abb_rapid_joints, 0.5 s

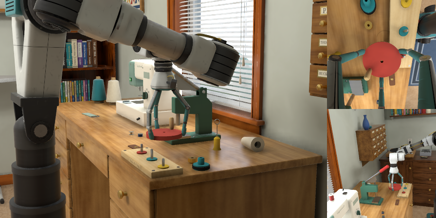R joints 71 10 -85 109 69 -98 -46, 455 122 81, 1 1 -100, -80 60 0, 113, tips 0 -62 199, 55 32 200, -54 31 200. Torso joints 343. Base. Camera -235 -1136 395, 47 87 -16, 88 -48 -1
MoveAbsJ [70.8,9.8,-84.7,109.3,69.3,-98.3,-46.4], vmax, fine, tool0;
g_MoveTo 112.8;
Set_thumb [0.0,-61.7,199.3];
Set_index [55.3,32.2,199.7];
Set_middle [-54.3,31.5,199.8];
Set_torso [343.1];
Set_base [0.0,0.0,0.0];

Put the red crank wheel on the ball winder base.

MoveAbsJ [72.1,9.4,-90.3,120.2,70.3,-97.4,-39.6], vmax, fine, tool0;
g_MoveTo 97.9;
Set_thumb [0.0,-37.2,198.3];
Set_index [22.0,12.4,196.7];
Set_middle [-21.6,13.1,196.8];
Set_base [-0.1,0.1,0.0];
